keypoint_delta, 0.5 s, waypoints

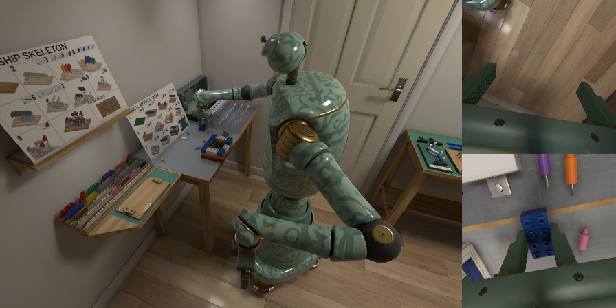R -183 772 1309, -1 100 0, 94 1 -34, 31. L 46 709 352, 0 100 0, -10 0 -100, 110. Base. Camera 792, 0 61 79, 100 0 0

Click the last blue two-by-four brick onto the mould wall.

R511441479528500490472499510 L500500501500499498500501498 B500500500
